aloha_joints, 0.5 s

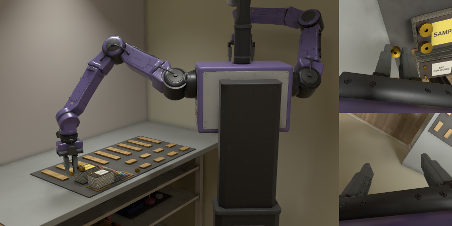R joints 143 19 60 82 102 113 -167, 483 -75 461, 0 0 -100, 0 100 0, 94. L joints 136 48 -76 103 72 -45 86, 62 662 80, 0 0 -100, 45 -89 0, 20. Torso joints 825. Base. Camera -1448 280 678, 97 -1 -24, -1 -100 -1
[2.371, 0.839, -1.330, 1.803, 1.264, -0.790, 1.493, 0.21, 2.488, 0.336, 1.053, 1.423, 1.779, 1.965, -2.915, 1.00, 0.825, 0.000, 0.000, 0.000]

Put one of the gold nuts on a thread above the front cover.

[2.376, 0.662, -1.382, 2.018, 1.366, -0.824, 2.029, 0.11, 2.487, 0.338, 1.054, 1.425, 1.779, 1.963, -2.912, 1.00, 0.825, 0.000, 0.000, 0.000]
